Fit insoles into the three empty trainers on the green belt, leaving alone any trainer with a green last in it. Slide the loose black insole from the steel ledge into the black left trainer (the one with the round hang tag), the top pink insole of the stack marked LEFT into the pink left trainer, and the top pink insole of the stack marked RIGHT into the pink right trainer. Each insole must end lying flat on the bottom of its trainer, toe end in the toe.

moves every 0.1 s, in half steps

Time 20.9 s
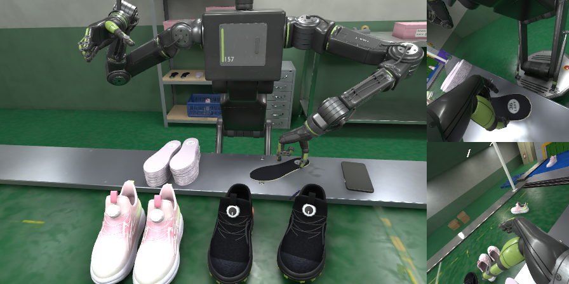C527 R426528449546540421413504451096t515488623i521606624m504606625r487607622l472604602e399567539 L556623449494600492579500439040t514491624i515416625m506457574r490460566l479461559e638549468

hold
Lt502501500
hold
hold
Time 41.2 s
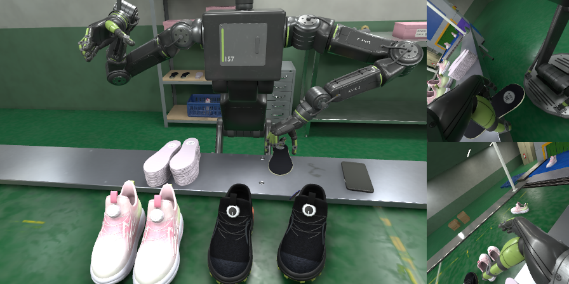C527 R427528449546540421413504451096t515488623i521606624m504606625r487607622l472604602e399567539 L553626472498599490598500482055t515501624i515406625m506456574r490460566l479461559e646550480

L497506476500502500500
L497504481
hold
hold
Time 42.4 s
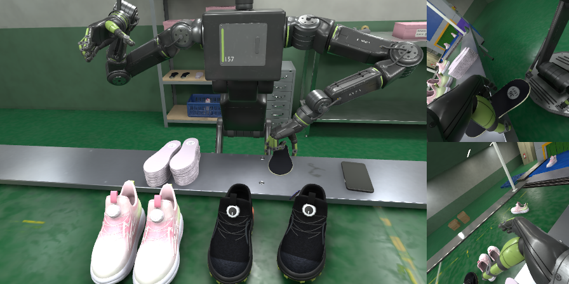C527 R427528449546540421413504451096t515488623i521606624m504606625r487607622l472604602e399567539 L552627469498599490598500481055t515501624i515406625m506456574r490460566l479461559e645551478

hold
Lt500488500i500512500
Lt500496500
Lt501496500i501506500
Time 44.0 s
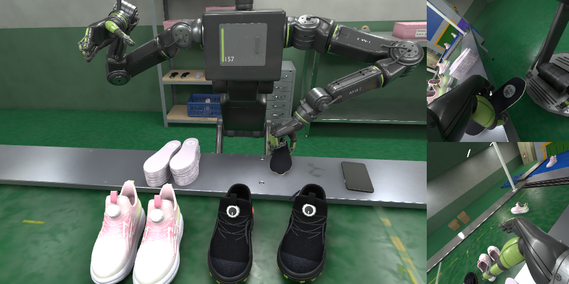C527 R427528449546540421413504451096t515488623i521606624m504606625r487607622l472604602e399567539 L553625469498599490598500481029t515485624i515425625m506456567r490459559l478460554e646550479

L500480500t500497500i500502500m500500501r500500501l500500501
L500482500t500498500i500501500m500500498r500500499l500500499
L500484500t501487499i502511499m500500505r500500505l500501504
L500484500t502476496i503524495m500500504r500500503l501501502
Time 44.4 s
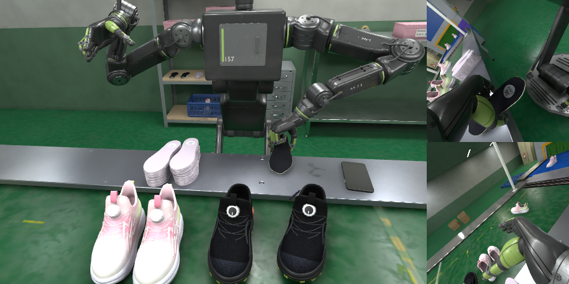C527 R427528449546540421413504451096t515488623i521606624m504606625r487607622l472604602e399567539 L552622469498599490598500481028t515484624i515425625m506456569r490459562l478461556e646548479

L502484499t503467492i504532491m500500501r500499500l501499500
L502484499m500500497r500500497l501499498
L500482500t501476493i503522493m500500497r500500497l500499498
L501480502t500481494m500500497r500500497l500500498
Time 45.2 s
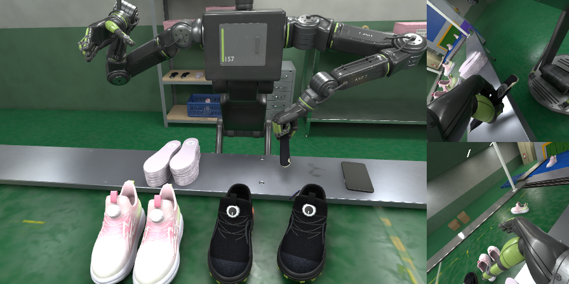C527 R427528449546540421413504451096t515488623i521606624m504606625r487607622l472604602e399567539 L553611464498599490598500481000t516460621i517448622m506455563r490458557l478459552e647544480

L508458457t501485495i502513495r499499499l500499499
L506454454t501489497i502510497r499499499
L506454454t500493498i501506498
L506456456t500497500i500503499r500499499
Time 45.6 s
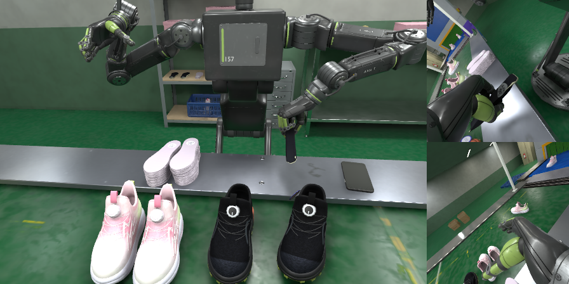C527 R427528449546540421413504451096t515488623i521606624m504606625r487607622l472604602e399567539 L555602454498599490598500481000t516461622i517447623m506455563r490457556l478458551e647540479

L506468468t499499500i499500500
L503484486t499500501i499499501
Lt500499500i499500500m500501501r500500501l501501501
Lt501498500m500501502r500501502l501501502
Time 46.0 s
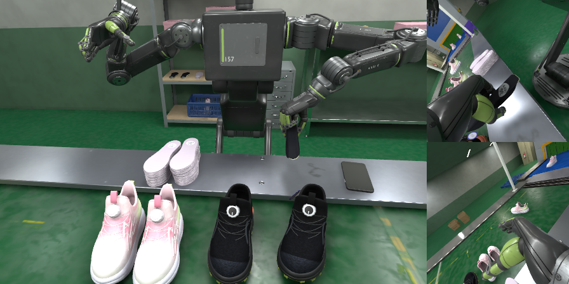C527 R427528449546540421413504451096t515488623i521606624m504606625r487607622l472604602e399567539 L555599451498599490598500481010t515471625i515437626m506455564r490457556l478458551e647539478

Lt501497499i501504499m500501504r500502503l501502503
L507492481504502500500t500496499i501504499m500501510r500503509l500502508
L517478449511506498500t499491498i501509498m500501508r500502507l500502506
L522466427514510496500t500483496i502517495m500500503r500500503l500500502e479484463
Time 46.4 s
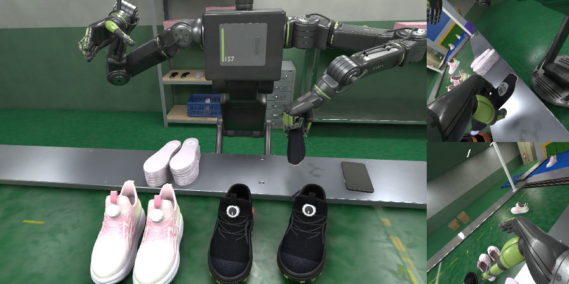C527 R427528449546540421413504451096t515488623i521606624m504606625r487607622l472604602e399567539 L557596444499600495598500478014t515474625i515433626m507457570r490460564l478461559e646539476

L524462421517512497500t502474492i504527491m500499498r500499497l501499497
L522468427517512497500t503467488i506533486m500500497r500500497l501499497
L519482441516510495500i505527488m500500498r500500497l501499498
L518490446513510494500t500480492i503516493m500499499r500500497l500500498
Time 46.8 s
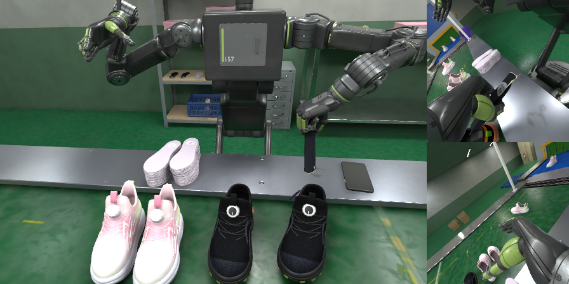C527 R427528449546540421413504451096t515488623i521606624m504606625r487607622l472604602e399567539 L562590429503600507595500470000t518459621i517449622m507456564r490459561l479460555e639537466

L517494449516510495500t499486494i502511495m500499499l500500498
L516494450516512495500t499489496i502509497r500499497l500500498
L516494450514512496500t498493498i501506498l500499498
L513494461511508495500t498497499i500502499r500499498l500499498
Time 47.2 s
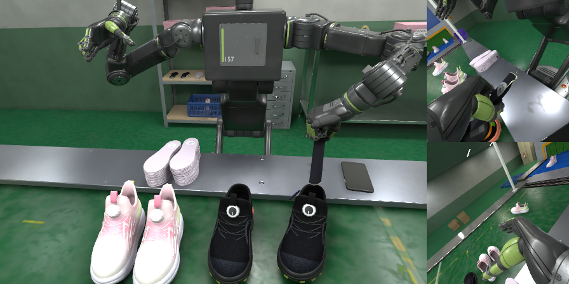C527 R427528448546540421413504452096t515488623i521606624m504606625r487607622l472604602e399567539 L566589418507598518592501462000t516461622i517447623m506455563r490459558l478459553e630538457

Lt498499500i499500500r500499498l500499498
L502498499t499500500i499500500
Lt500498500i500502500m500501501r499499500l501500500
Lr499500501l501500501
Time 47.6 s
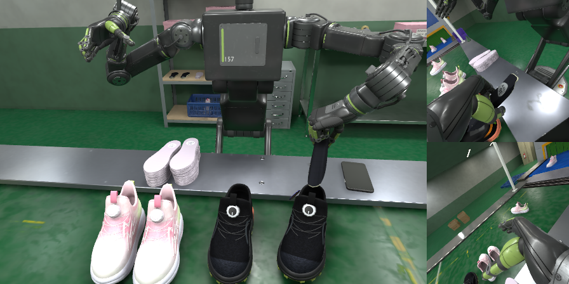C527 R427528449546540421413504451096t515488623i521606624m504606625r487607622l472604602e399567539 L566589417508598519592500461008t515469624i515438626m507455564r490458556l478459551e627538455

L499504498t501492498i501508498
L495516489503500498500
L492524484506500498500t501490498i501510497r500499499
L491524482506500498500t501488497i502512496m500500499l500500499
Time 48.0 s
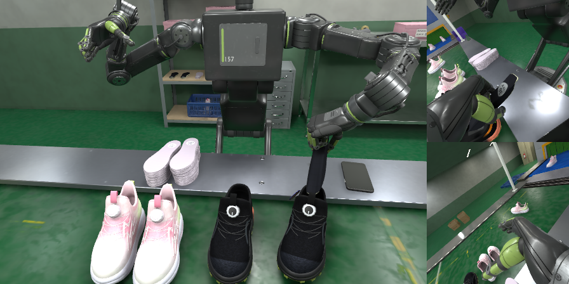C527 R427528449546540421413504451096t515488623i521606624m504606625r487607622l472604602e399567539 L565592415509597522592500461008t515469624i515438626m507456564r490458557l479458552e624540453

L490522480505500497500t502485496i503515495
L489522479t502484495i503516495e465506477
L490522476502500499500t501484495i502516495e463506479
L490522473502500499500i501513495e463506483
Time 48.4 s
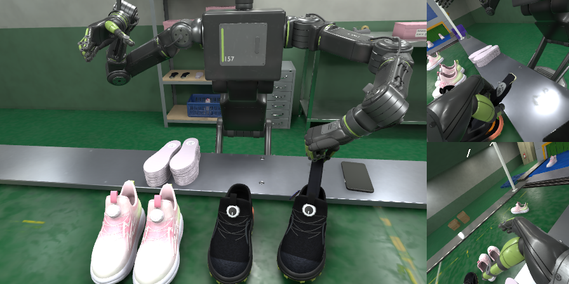C527 R426528449546540421413504451096t515488623i521606624m504606625r487607622l472604602e399567539 L562598409510596525592500461000t516463622i517445624m507455563r490457556l478458551e617542448

L488522470t501489497i501510497
L484520463t501492498i501507498
L483516461498500501500t501494499i501504499
L484510463497500502500t500496499i500503499
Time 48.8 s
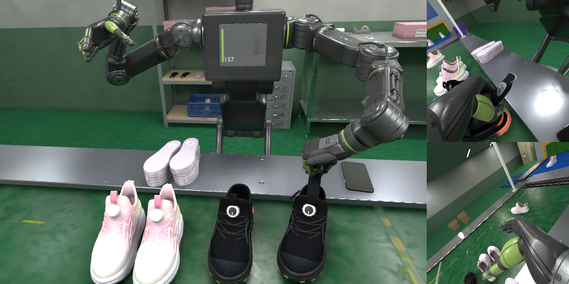C527 R426528449546540421413504451096t515488623i521606624m504606625r487607622l472604602e399567539 L559602401510596525592501461000t516464623i516443625m507455563r490457556l478458551e605544443

L487506464494500502500t500498499i500502499
L488504465489500502500t500499499i500502499m500500501r500500501l500500501
L490502476490500504500t500498499i500503499m500500502r500501502l501501502
L496500490t501492498i501508498m500501503
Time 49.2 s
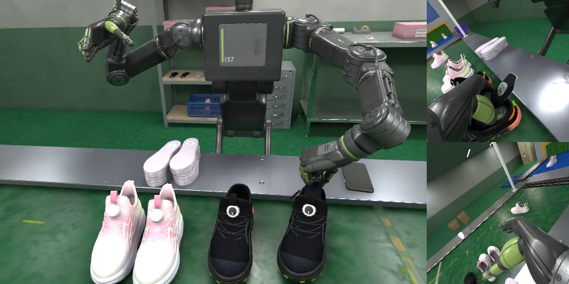C527 R426528449546540421413504451096t515488623i521606624m504606625r487607622l472604602e399567539 L556603394508598520592500461010t515471624i515436626m507455564r490458558l478459553e596545441

Lt501485497i502515496m500500502
L503498501497500499500t502478493i504523492m499500500
Lt502476492i504525490m500499499r500499499l500499499
Lt501481493i503520492m500500499r500499498
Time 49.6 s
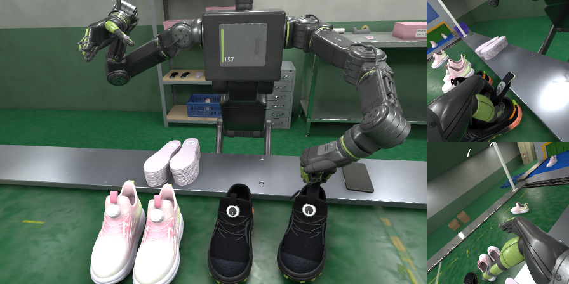C527 R426528449546540421413504451096t515488623i521606624m504606625r487607622l472604602e399567539 L556603394508598519592500461000t517460622i517448622m506455563r490458558l478459553e596545441

L498502497495500503500t500489496i502510496l500499498
L492510484487500506500t499491497i501506498
L491518478479500508500t499493498i501505499
L490524476472500513500t498495498i500503499r500499499
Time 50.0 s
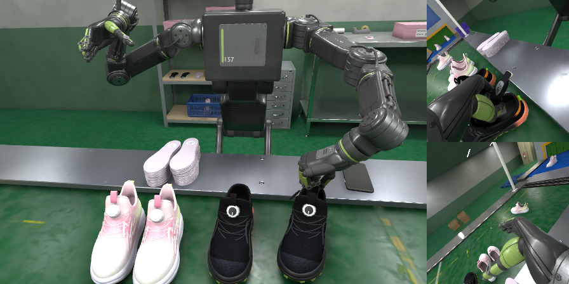C527 R426528449546540421413504451096t515488623i521606624m504606625r487607622l472604602e399567539 L554607389504600508592500461000t518462623i517445624m507455563r490457556l478458551e597546441

L492522476469500515500t498497499i500502499m500500499
L492518476466498514500t498499500i500501500m500500499e541506512
L495512482471498511500t498498500i500502500m500500501r500501501l500500501e532506510
L499504491t499493499i501508498e515504505
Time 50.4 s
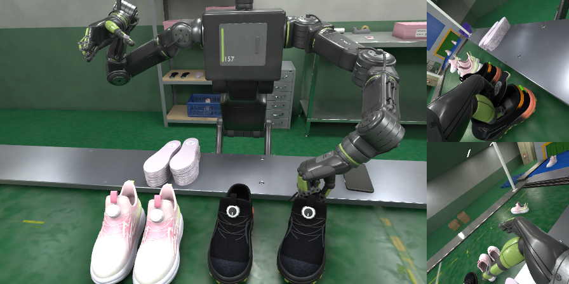C527 R427528449546540421413504451096t515488623i521606624m504606625r487607622l472604602e399567539 L552610384495599488592500461007t516468624i515437626m507455563r490457556l478458551e604548444

Lm500500501
L500500500t500493498i501510497r500499500l501500500
Li501509498
Lt499495499i501508498
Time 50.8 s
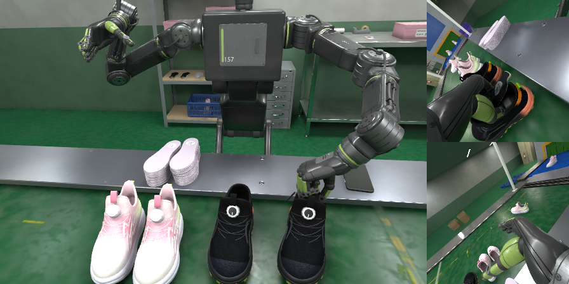C527 R426528449546540421413504451096t515488623i521606624m504606625r487607622l472604602e399567539 L552611384495599487592500461007t516467624i515437626m507455564r490457557l478458552e605549444

Lt500491498i502512497
L499500503506498498500t500488497i503516495
L498502504514494496500i502514495
L495504503517490494500t500489497i501511496m500500499r500500499
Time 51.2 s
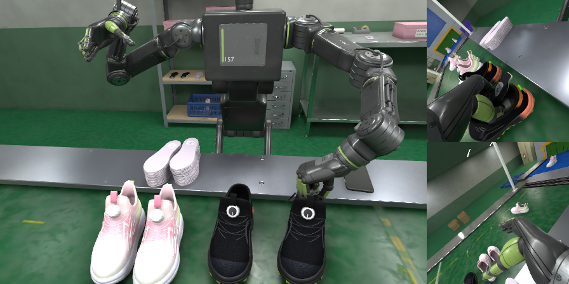C527 R427528449546540421413504451096t515488623i521606624m504606625r487607622l472604602e399567539 L551611384497600494593500464002t516466624i516442624m507455563r490457557l479458552e602549443

L495506503517490494500t500491498i500508498l500500499
L495506496511494495500t501490497i501509497
L495506489
L495504484494500502500t501491497i501509497
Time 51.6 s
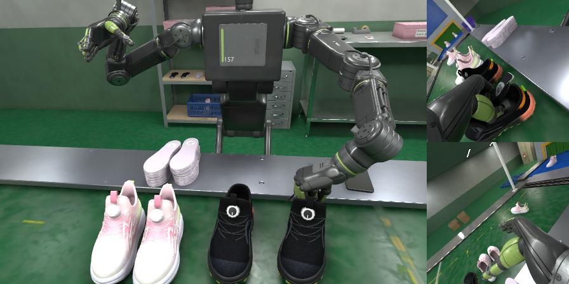C527 R426528449546540421413504451096t515488623i521606624m504606625r487607622l472604602e399567539 L550613383500600500595500468002t516465623i516442624m507455563r490457556l478458551e593549441

L497500483490500504500t501493498
L498498489492500503500i501508498
Lt500491497i501509497
hold
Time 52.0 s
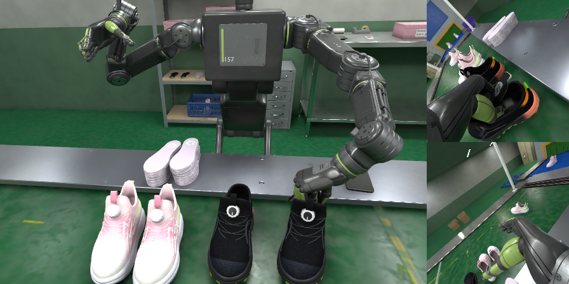C527 R426528449546540421413504451096t515488623i521606624m504606625r487607622l472604602e399567539 L549613381498600496595500468002t516465623i516442624m507455563r490457556l478458551e592550441

hold
L501500497486502504500t500491498
L500502493475502509500t500489497i502511496
L500502493471502511500t500488496i502511496
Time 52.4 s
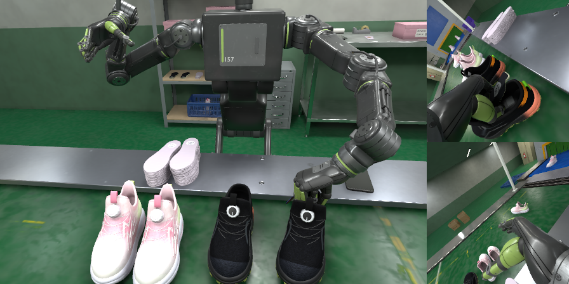C527 R426528449546540421413504451096t515488623i521606624m504606625r487607622l472604602e399567539 L549614379495599487594500467002t516465623i516443624m507455562r490457556l478458551e598551442

L500500493473500510500i502510497
L500498496483500506500t500489497
L500496500
Lt500491498i500507498
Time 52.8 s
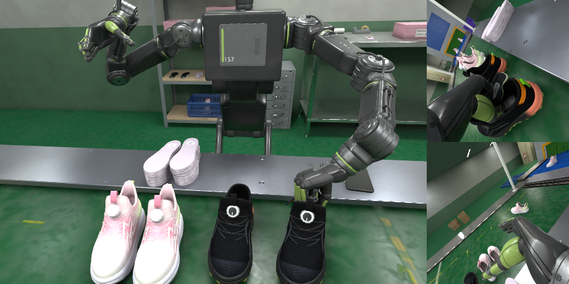C527 R426528449546540421413504451096t515488623i521606624m504606625r487607622l472604602e399567539 L548614378491596475594500466000t517464623i517444624m507454562r490457556l478458551e605552445

Lt500492498i500506498
L501496502500500500500t500494499i500504499
L504490502506502498500t500498499i500502499
L504482502514504496500t500500499i501500500
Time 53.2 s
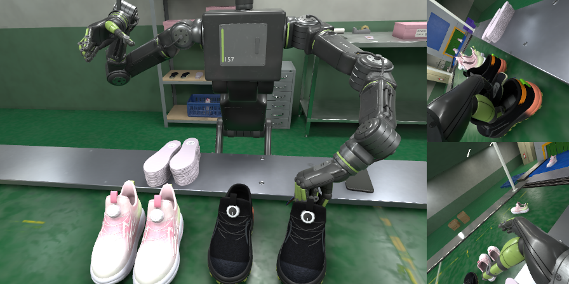C527 R427528449546540421413504451096t515488623i521606624m504606625r487607622l472604602e399567539 L549613378491597478594501465006t516468624i516440625m507455562r490457556l478458551e604552444

L502478503517504494500t500501499i500499499
L500478504516502492500t500497499i500504499
L500476504515500493500t500497499i500504498
L503480505511500495500t500496499i501505498
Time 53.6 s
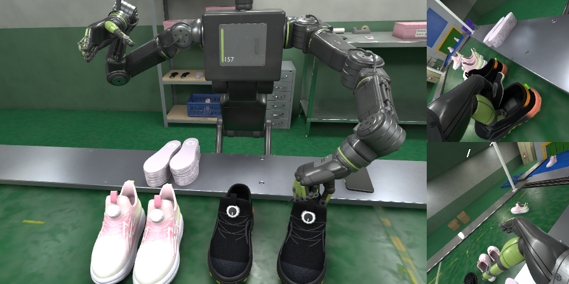C527 R426528449546540421413504451096t515488623i521606624m504606625r487607622l472604602e399567539 L549608379496599490593500465016t516475624i516433625m507455562r490457556l478458551e596549441

L502486503508500497500
L502494503t501493499i502508498
Lt499496500i499503500m499502511r500503510l501503508
Lt499495499m500502509r500503508l501502507
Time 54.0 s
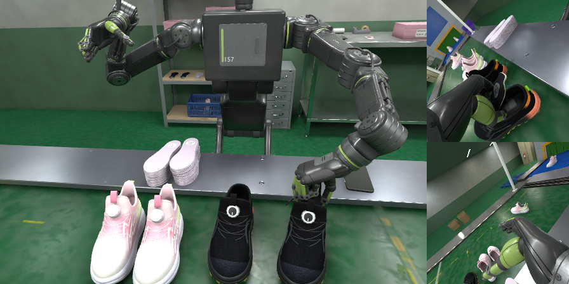C527 R426528449546540421413504451096t515488623i521606624m504606625r487607622l472604602e399567539 L549607379497600493594500465019t516477625i516431626m506457568r490459561l479460555e593548441

Lm500501505r500501504l500501504
L501502497498498501500t500494499m500499499
L499504491494496502500m500499498l500500498
L498502489490496504500
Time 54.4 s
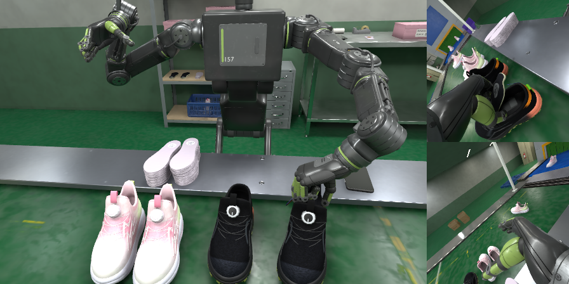C527 R426528449546540421413504451096t515488623i521606624m504606625r487607622l472604602e399567539 L548608378496599489594500466021t515478624i515429626m506456569r490459562l479460556e593548441

L498498489490498504500
L500498493492500503500
Lm500500499r499500499l500499500
hold
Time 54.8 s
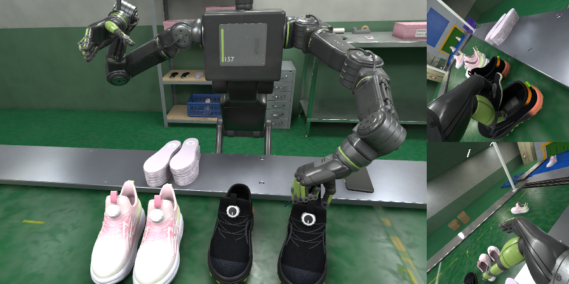C527 R426528449546540421413504451096t515488623i521606624m504606625r487607622l472604602e399567539 L548608376495599485594500466020t516477624i515429626m507456568r490459561l479460555e595548441

hold
L500492504500496500500t499497500i500504500e513492501
L501488509500494500500t500499500i500501500m500500501r501500500l500501500e527488505
L503486512t500502500i500498500
